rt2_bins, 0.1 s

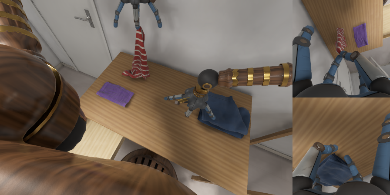R 501 -55 913, 0 0 -100, 100 0 0, 36, tips 0 -28 179, 146 0 158, 0 28 179, -144 0 159. L 670 358 1234, 0 -1 -100, -91 -41 0, 0, tips 0 9 180, 116 0 177, -2 -10 180, -115 0 177. Base. Head 26 59. Camera 98 31 1596, 46 22 -86, 43 -90 0

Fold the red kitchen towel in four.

0 128 128 128 128 128 128 208 128 128 128 128 128 128 128 128 128 128 128 128 127 119 134 128 128 120 255 128 128 128 128 128 128 128 128 128 128 128 128 128 128 128 128 128
